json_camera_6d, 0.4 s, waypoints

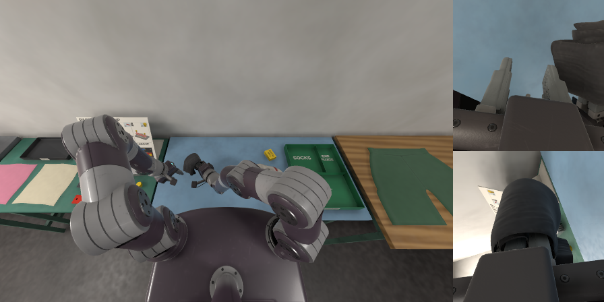R -175 63 824, -68 -42 60, 19 70 69, 7. L -254 128 778, 24 33 91, 72 -69 6, 40. Base. Head 0 56. Camera 871, 0 -56 -83
{"right": {"position": [-0.175, 0.063, 0.824], "rotation": [0.712, -0.582, 0.393, 0.187, 0.697, 0.693], "gripper": 0.007}, "left": {"position": [-0.254, 0.128, 0.778], "rotation": [-0.654, -0.637, 0.408, 0.717, -0.694, 0.065], "gripper": 0.040}, "base": [0.000, 0.000, 0.000], "head": [0.001, 0.971]}

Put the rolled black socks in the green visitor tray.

{"right": {"position": [-0.175, 0.063, 0.823], "rotation": [0.711, -0.583, 0.393, 0.186, 0.695, 0.695], "gripper": 0.000}, "left": {"position": [-0.254, 0.073, 0.762], "rotation": [-0.677, -0.611, 0.410, 0.726, -0.646, 0.237], "gripper": 0.067}, "base": [0.000, 0.000, 0.000], "head": [0.002, 0.972]}
